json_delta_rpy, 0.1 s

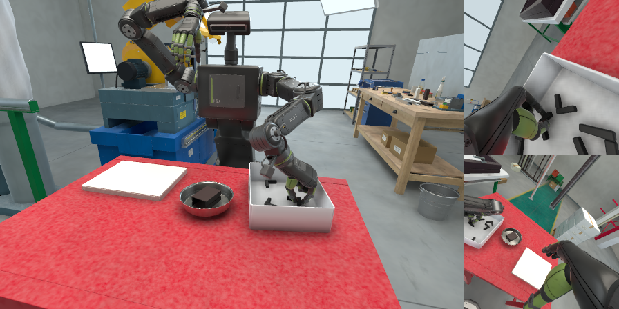R 357 -58 390, 0 0 -100, 100 0 0, 96, tips 15 -12 123, 21 106 124, 4 106 125, -13 107 122, -28 104 102. L 565 334 20, -28 1 -96, -3 -100 0, 1, tips 15 -34 124, 16 -57 125, 7 -44 66, -10 -42 59, -21 -41 54. Camera 1216 278 399, -91 -20 -36, -22 97 1

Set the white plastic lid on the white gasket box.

{"left": {"position": {"x": 0.2, "y": -0.3, "z": 0.5}, "grip": 0.07, "thumb": {"thumb_x": -0.1, "thumb_y": 1.7, "thumb_z": 0.0}, "index": {"index_x": -1.0, "index_y": -2.3, "index_z": -0.4}}}
